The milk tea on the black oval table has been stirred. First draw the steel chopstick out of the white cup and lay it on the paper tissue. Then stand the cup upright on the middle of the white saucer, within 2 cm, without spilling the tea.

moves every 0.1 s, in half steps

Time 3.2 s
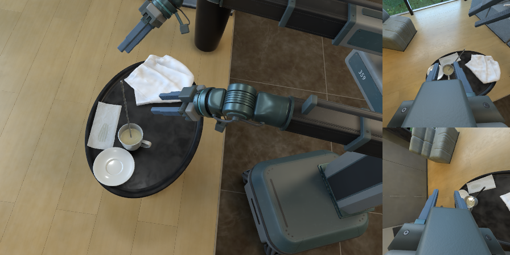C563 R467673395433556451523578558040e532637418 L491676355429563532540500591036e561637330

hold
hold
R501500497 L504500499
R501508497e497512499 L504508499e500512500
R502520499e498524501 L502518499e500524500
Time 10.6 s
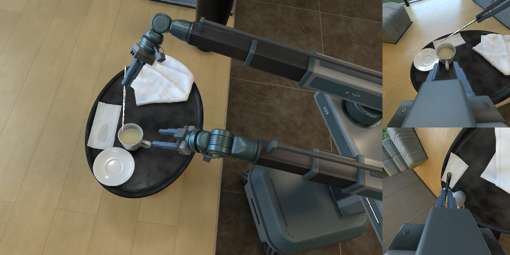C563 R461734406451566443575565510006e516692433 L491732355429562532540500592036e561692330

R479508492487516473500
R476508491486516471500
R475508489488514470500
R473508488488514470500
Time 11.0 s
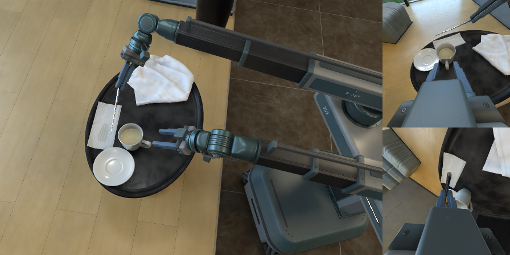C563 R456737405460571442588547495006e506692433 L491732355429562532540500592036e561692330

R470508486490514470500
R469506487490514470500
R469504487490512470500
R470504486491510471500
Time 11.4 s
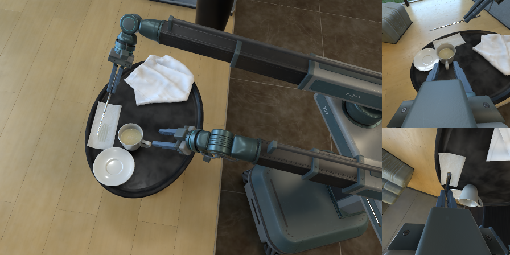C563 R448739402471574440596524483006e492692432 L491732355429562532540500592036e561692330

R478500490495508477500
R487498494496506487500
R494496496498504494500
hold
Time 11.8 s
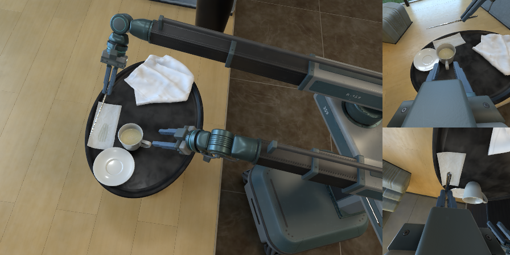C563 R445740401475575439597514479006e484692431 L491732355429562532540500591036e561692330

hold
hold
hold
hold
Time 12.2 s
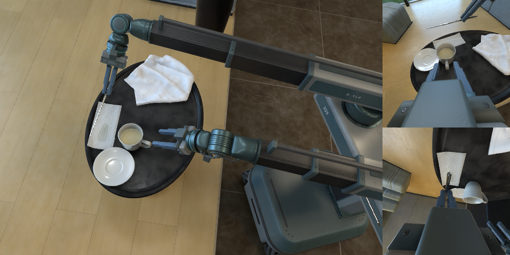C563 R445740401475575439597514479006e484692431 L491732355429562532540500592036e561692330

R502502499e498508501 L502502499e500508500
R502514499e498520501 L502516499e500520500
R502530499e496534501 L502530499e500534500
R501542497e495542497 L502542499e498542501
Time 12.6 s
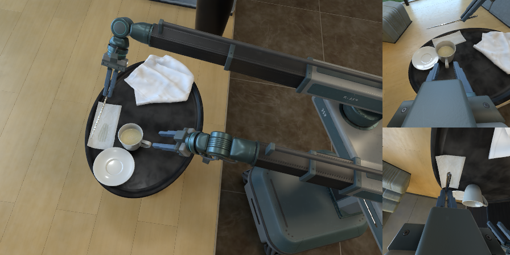C563 R445745401475575439597514479006e484696431 L491737355429562532540500592036e561696330

R501552497e494544494 L501552497e494544502
R502550499e494544496 L501550497e494544502
R502546499e496544499 L502546499e498544501
R502544499e496544499 L504544499e501544502
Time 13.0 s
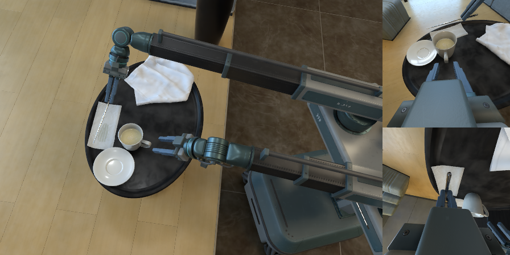C563 R445756401476576440597514479006e484706431 L491748355429564531540500591036e560706330

R502546499e496544499 L502546499e498544501
R502546499e496544499 L502546499e498544501
R502546499e496544499 L502546499e498544501
R502542499e496544501 L501542497e500544500
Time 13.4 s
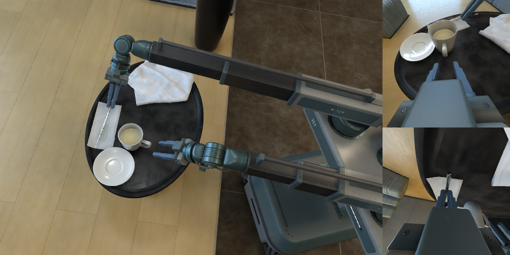C563 R445766401476576440597514479006e484716431 L491758355430564531540500591036e560716330

R502532499e500542506 L501532497e506542498
R502516499e499528504 L502516499e504528499
hold
hold
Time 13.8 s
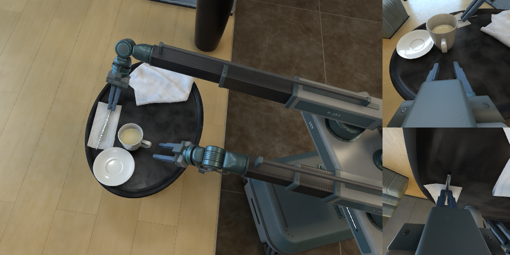C563 R445770401475575439597514479006e485722432 L491761355428562532540500592036e561722330

hold
hold
R501496497500500500510
R501496497500500500508
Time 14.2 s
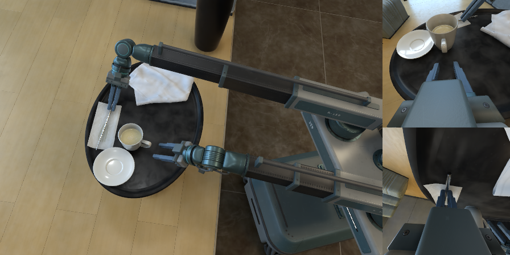C563 R445770401475575439597514479006e484722431 L491761355429562532540500592036e561722330

hold
hold
hold
hold
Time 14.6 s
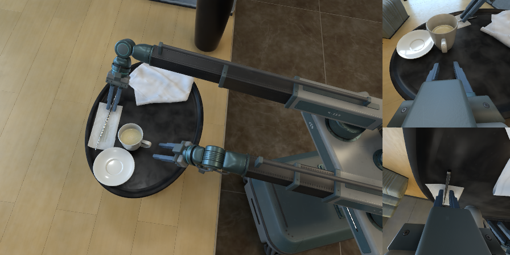C563 R445769401475575439597514479014e484722431 L491761355429562532540500592036e561722330

hold
hold
hold
hold
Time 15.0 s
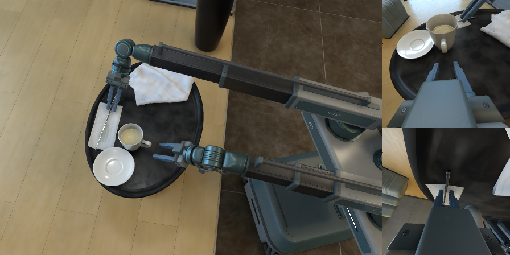C563 R445770401476575439597514479014e484722431 L491761355429562532540500592036e561722330

R503488503494500502500 L490496503
R504476507489500506500 L477496507501498502494
R513464513482500508500 L464494514
R524454515476500510540 L459494517
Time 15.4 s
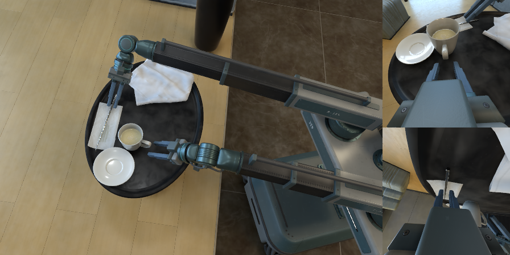C563 R447765403472567431596516477014e487722436 L485761357428562531540500592031e556722332

R542450520476500510540 L463496516
R556452518478500509540 L472496511501498502500
R555462516483500507540 L483494507
R543472509489498504540 L491494505
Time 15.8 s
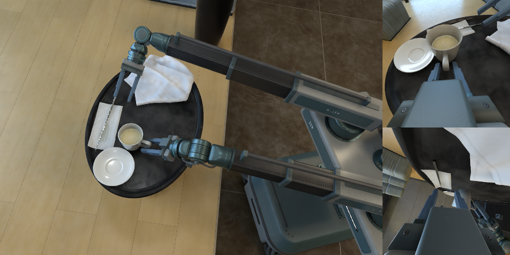C563 R458757406469555422595518475049e499722445 L479761360427562530539500592030e550722335

R522482503494500502528 L496496501500500500500
R506490500498500501500
R502494499
L502496499500500500470
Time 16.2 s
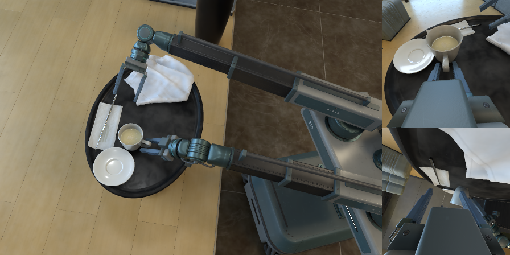C563 R459756407469553421595518474070e502722446 L479761360427562530539500592030e549722335

hold
hold
hold
hold
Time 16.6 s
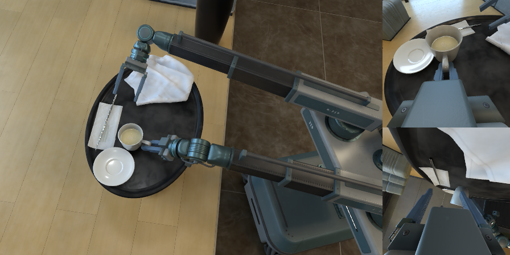C563 R459756407469553421595518474070e502722446 L479761360428562530539500592012e549722335

hold
hold
hold
hold
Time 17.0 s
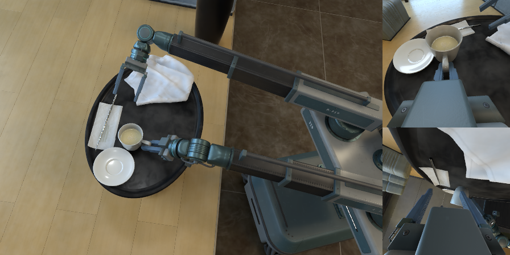C563 R459756407469553421595518474070e502722446 L479761360428562531539500592012e549722335

hold
hold
hold
L503490497501500504500
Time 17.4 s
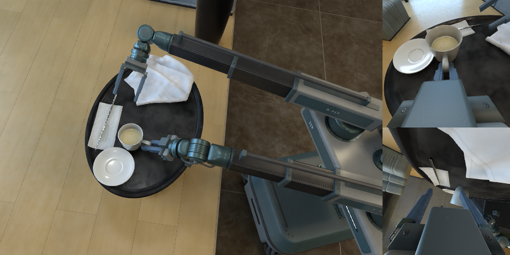C563 R459756407469553421595518474070e502722446 L479761360428562531539500592012e549722335

R501494497 L503482497502500508500
L506472498504500513500
L506466498507500515500
L506468498506500513500
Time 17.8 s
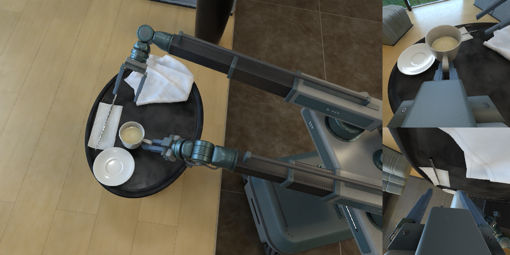C563 R459756407469553421595518474070e502722446 L480757360423555533539500592012e552722334

L506476498504500511500
L504484499
hold
hold
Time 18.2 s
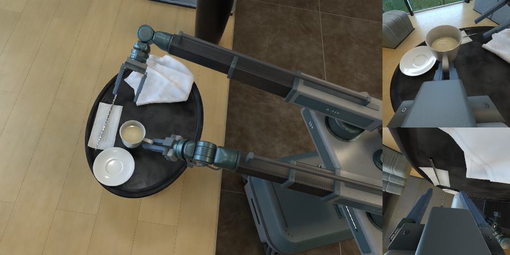C563 R459756407469553421595518474070e502722446 L480755360421552533539501592012e554722333

hold
hold
hold
L502490499
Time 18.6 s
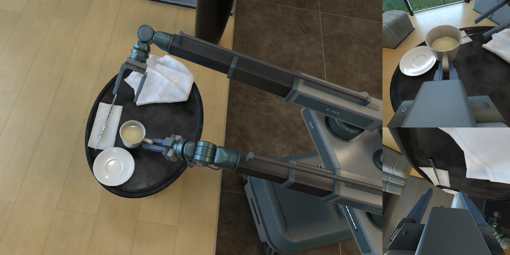C563 R459756407469553421595518474070e502722446 L480755360421552533539501592012e554722333

L502490499503500503500
hold
hold
L497492490
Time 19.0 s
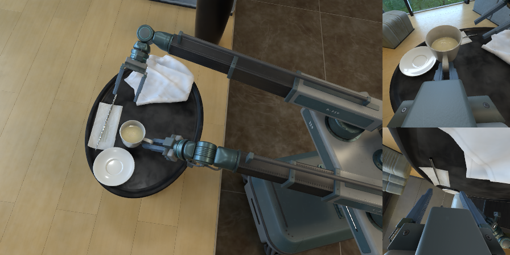C563 R459756407469553421595518474070e502722446 L480755360421552533539500592012e554722333

L492494482
L483494466
L475494454501500502500
L470494447
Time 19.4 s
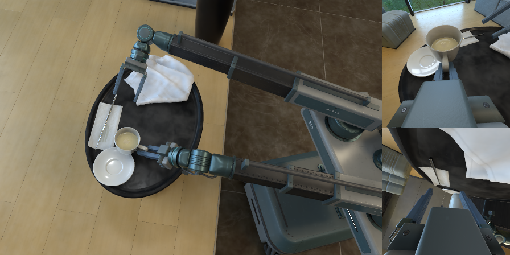C563 R459756407469553421595518474070e502722446 L475755352421552533539500592012e550722327

L470496445
L470498445500500500500
L470500445499498498500
L475504454499498496500
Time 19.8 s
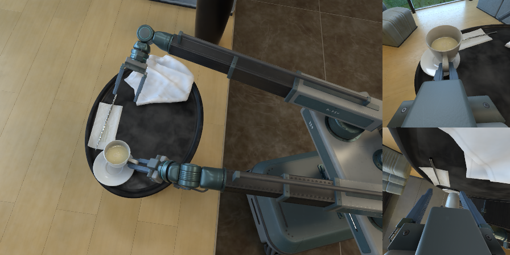C563 R459756407469553421595518474070e502722446 L468757340422554532538500592012e543722318

L480506464497500497500
L487508479496500495500
L495508491498500494500
L500504500499500496500
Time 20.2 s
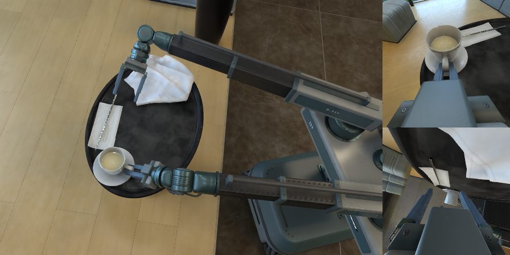C563 R459756407469553421595518474070e502722446 L465760336426559531539500592012e538722314

L500500500499500498500
hold
hold
L502494499501500502500
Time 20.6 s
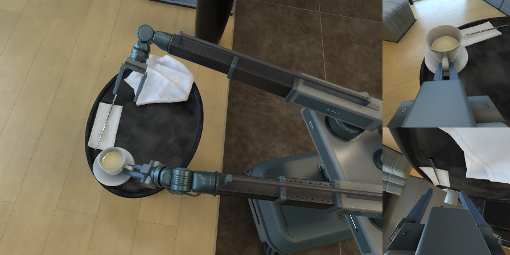C563 R459756407469553421595518474070e502722446 L465760336426560531539500592012e537722315

hold
hold
hold
hold
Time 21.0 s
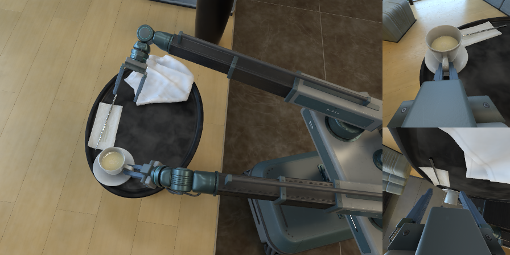C563 R459756407469553421595518474070e502722446 L465760336426560531539500592012e537722315

hold
hold
hold
L502494499501500502518
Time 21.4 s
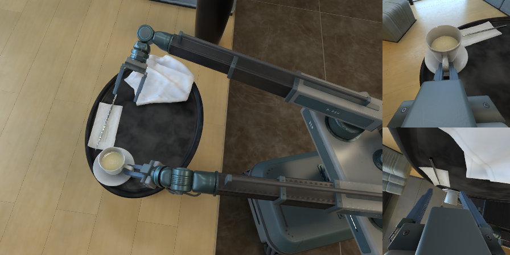C563 R459756407469553421595518474070e502722446 L465760336426560531539500592012e537722315

L502496499500500500500
hold
hold
hold
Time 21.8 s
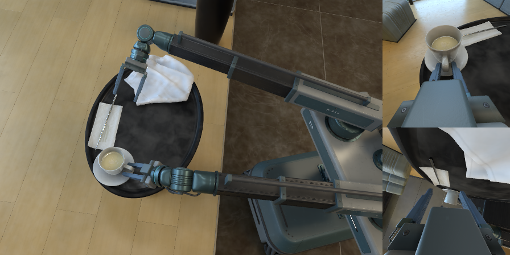C563 R459756407469553421595518474070e502722446 L465760336426560531539500592030e537722315

hold
hold
L505496496
L513496494
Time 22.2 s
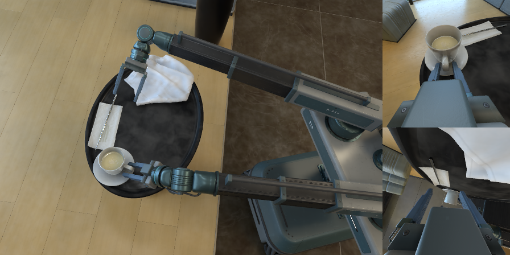C563 R459756407469553421595518474070e502722446 L466760336426560531539500592030e537722315

L526494490
L541490483501500504540
L555488476
L569486472502500506500
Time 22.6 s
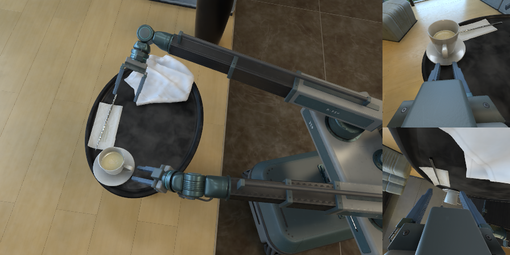C563 R459756407469553421595518475070e502722446 L475759332425558531539501592030e546722311

R502496499 L567486472504500505500
L552488479
L529492486501500502500
hold
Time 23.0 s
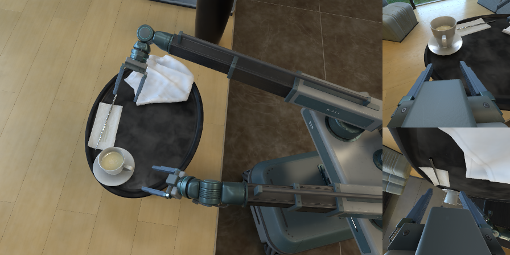C563 R459756407469553421595518475070e502722446 L485758328424556532538500592070e558722307

L502496499
hold
hold
hold
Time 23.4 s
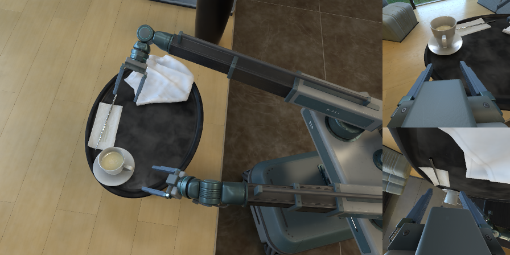C563 R459756407469553421595518475070e502722446 L485758328424556532538500592070e558722307

hold
hold
hold
hold
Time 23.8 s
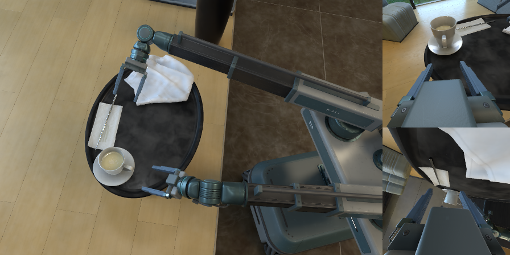C563 R459756407469553421595518475070e502722446 L485758328424556532538500592070e558722307

hold
hold
hold
hold
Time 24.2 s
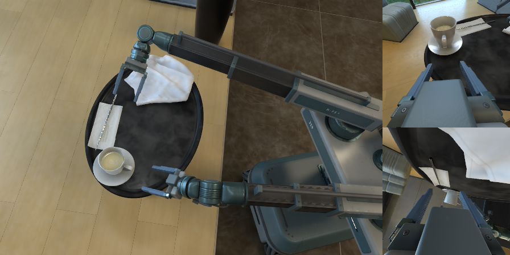C563 R459756407469553421595518475070e502722446 L485758328424556532538500592070e558722307

hold
hold
hold
hold
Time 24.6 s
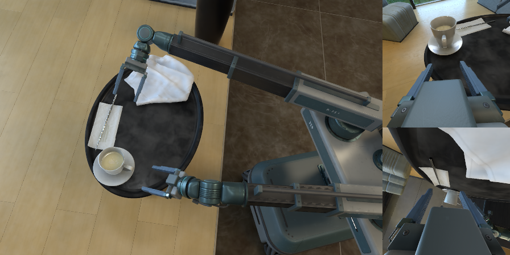C563 R459756407469553421595518475070e502722446 L485758328424556532538500592070e558722307

hold
hold
hold
hold
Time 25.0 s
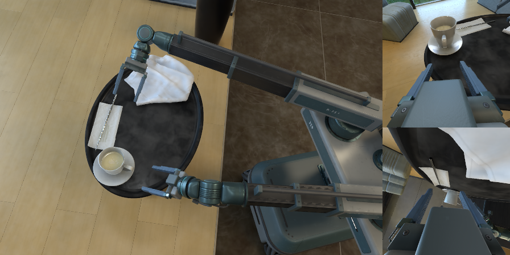C563 R459756407469553421595518475070e502722446 L485758328424556532538500592070e558722307

done
